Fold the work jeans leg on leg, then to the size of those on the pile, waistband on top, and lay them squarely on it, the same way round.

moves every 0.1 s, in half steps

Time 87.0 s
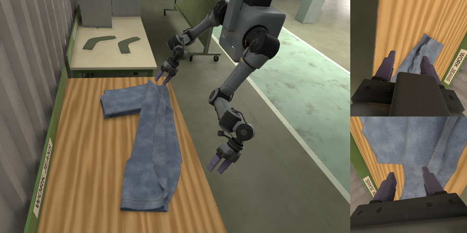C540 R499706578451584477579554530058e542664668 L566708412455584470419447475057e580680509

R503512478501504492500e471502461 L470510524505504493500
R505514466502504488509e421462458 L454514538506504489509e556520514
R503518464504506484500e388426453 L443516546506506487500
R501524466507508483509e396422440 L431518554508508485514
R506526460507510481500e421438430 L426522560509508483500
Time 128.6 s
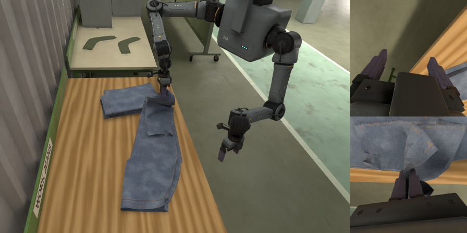C540 R505714551505599487468514594010e482610622 L590719445504600503417505445091e651681498

R503510478506504501500
R504516470508506503500
R503518466510508503500
R503522464510508503500
R504526462510508503500
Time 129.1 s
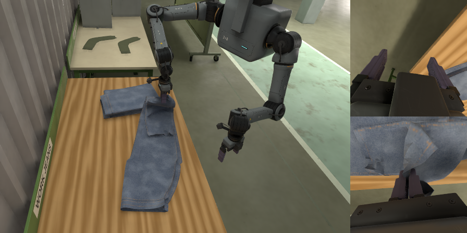C540 R506719542502600495474505596010e483613608 L590719445504600503417505445091e651681498

R504530462512508504500
R504532462514510504500
R506534460516510504500
R506538462518508505500
R505540466518508505500
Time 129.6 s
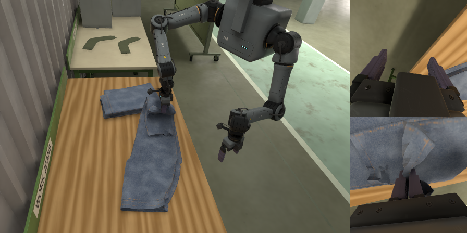C540 R507729532499599510483490598010e491620587 L590719445504600503417505445091e651681498

R502542470516508504500
R502540474514506502500
R504540476512504502500
R503538478508504503500
R503534482506504503500
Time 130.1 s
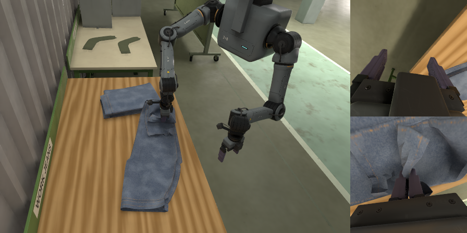C540 R508739525498598521488479597010e504629570 L590719445504600503417505445091e651681498

R502532488506502501500
R499526490504502501500
R501514496
R500504500
hold
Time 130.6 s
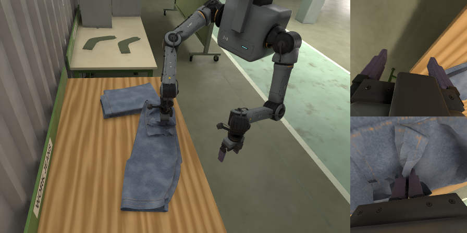C540 R508745523497597524489476597010e510633565 L590719445504600503417505445091e651681498

hold
hold
hold
R499508494498500500512
R500516486492500499528
R503514480486500498500
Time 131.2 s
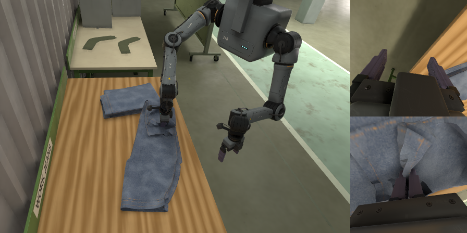C540 R509747521498598520489480597011e510634565 L590719445504600503417505445091e651681498

R504504474480500497540
R503498468476500498534
R503496464476500498532
R504496460478500497500
R505494454478500497509
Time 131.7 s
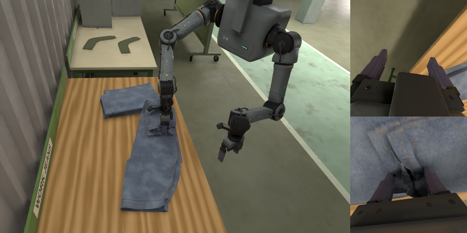C540 R509746512500600499489501599070e505633572 L590719445504600503417505445091e651681498

R505492454476500496500e486494514
R506492456478500497500
R504496460482500499500
R506498460488500498500
R505500464494500499500
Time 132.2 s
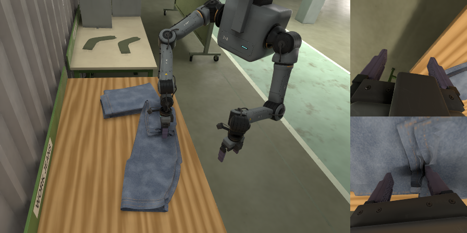C540 R511745500502599483489517598071e504633573 L590719445504600503417505445091e651681498

R503496468
R503484478
R499470490
R499458496
R500450498
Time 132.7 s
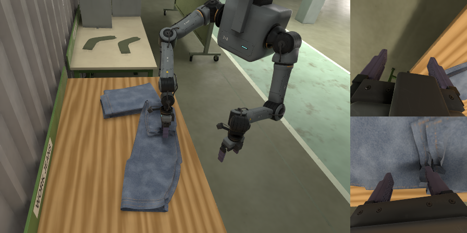C540 R511737496502598483489517598070e504630571 L590719445504600503417505445091e651681498

R499446504
R496446512
R493446521
R492446529
R490448539
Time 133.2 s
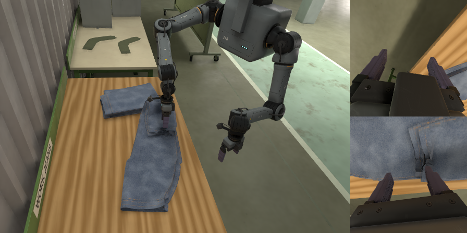C540 R510722501502598483489518598070e496622577 L590719445504600503417505445091e651681498

R489452545e468466542
R489458549e469466548
R488464551
R489472549
R490478541
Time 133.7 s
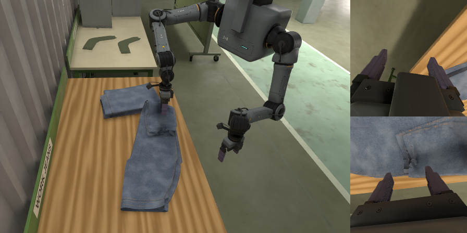C540 R507712515502598483489517598070e488614591 L590719445504600503417505445091e651681498

R495488521
hold
R502500500
hold
B500500499
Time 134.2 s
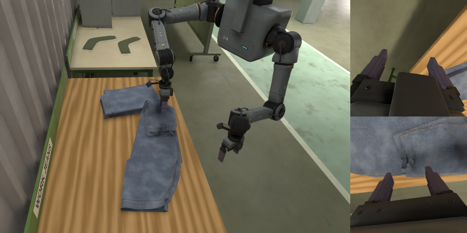C540 R506711517502598483489517598070e487613593 L590719445504600503417505445091e651681498

B503500492
B509500479
B515500465
B520500452
B524500441
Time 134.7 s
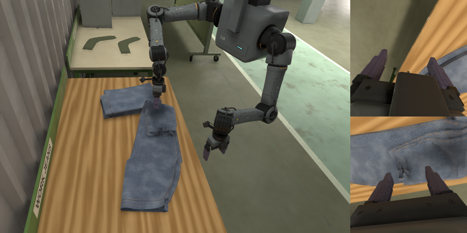C540 R494711526500598483501517598070e484613602 L568719444505600503411505456091e638681491

B526500434
B528500430
B529500429
B528500432
B525500437
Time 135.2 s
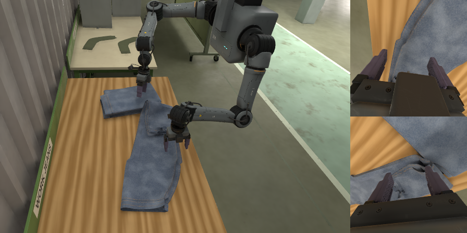C540 R471711550495598483527517595070e482613626 L521719452505600501402505481091e601681478

B521500446
B517499457
B512499471
B506500485
hold
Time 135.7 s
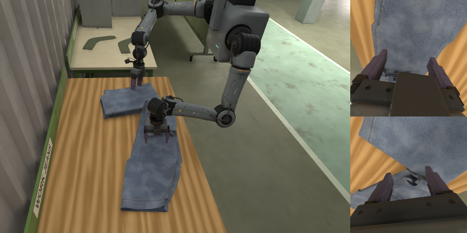C540 R463711564493598484538517591070e484613640 L501719460505600501400505493091e580681476

hold
hold
hold
hold
hold
hold
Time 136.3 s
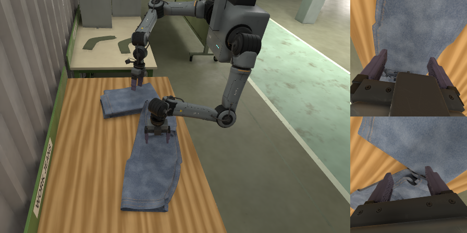C540 R464711563493599484538517591070e484613640 L502719460505600501400505492091e581681476

L496500497498504500500
L489500490494512501500
L478498483488522502500
L467496477479534503500
L454492469471544504500
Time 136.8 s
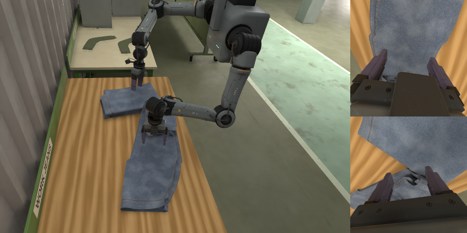C540 R464711563493599484538517591070e484613640 L498719457504600493400504505091e579680474

L445490462467556503500e481482465
L432486455462566500500
L420480454454574499500
L411476457448584494500
L405476460443594489500
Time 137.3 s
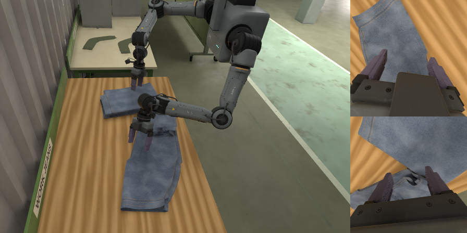C540 R464711563493599484538517591070e484613640 L477714444486588455426521564091e572674463

L398474465440600485500e475464450
L399476473434604480500e475460450
L404484480429606473500e480452446
L415498485426608465500e484446443
L434516484425608459500e490444444
